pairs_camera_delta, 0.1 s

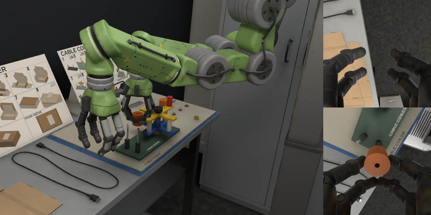R -83 37 1304, -6 91 41, 100 8 -3, 28, tips 18 -21 146, 18 22 146, -18 7 141, -18 -7 141. L -149 88 926, -7 91 41, 76 32 -56, 35, tips 18 25 147, 18 -25 147, -18 -25 147, -18 25 147. Base. Camera 737, 7 -91 -41

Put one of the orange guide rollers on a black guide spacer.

R: position x=+5 y=+11 z=-16 rotation rx=-0.2 ry=-2.5 rz=-1.1 grip=-15 thumb thumb_x=+0 thumb_y=+14 thumb_z=-5 index index_x=+0 index_y=-20 index_z=-7 middle middle_x=+0 middle_y=-2 middle_z=-1 ring ring_x=+0 ring_y=+2 ring_z=-1 | L: position x=+0 y=+0 z=+0 grip=+1 thumb thumb_x=+0 thumb_y=+0 thumb_z=+0 index index_x=+0 index_y=+0 index_z=+0 middle middle_x=+0 middle_y=+1 middle_z=+0 ring ring_x=+0 ring_y=+0 ring_z=+0 | base forward=+0 left=+0 turn_left=+0.0
